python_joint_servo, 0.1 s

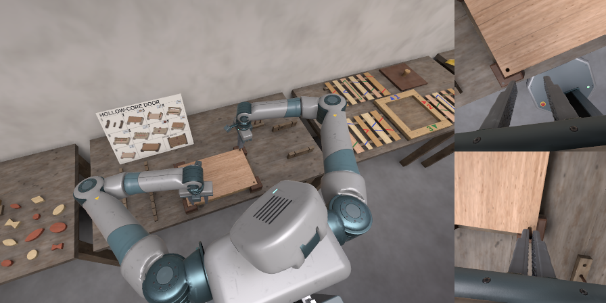R joints 87 34 -103 100 85 -76 -24, 606 -165 930, 0 0 -100, 100 1 0, 6. L joints 72 34 -88 140 73 -96 90, 373 122 949, 0 0 -100, -26 -97 0, 49. Torso joints 783. Base. Camera 34 126 1904, 49 -19 -85, -33 -94 2
right.servo_j([1.521, 0.594, -1.791, 1.744, 1.481, -1.331, -0.411])
right.gripper.move(0.006)
left.servo_j([1.251, 0.598, -1.540, 2.450, 1.280, -1.680, 1.567])
left.gripper.move(0.049)
torso.move(0.783)
base.move(0.000, 0.000, 0.000)

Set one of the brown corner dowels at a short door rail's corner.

right.servo_j([1.507, 0.593, -1.795, 1.738, 1.469, -1.321, -0.413])
right.gripper.move(0.000)
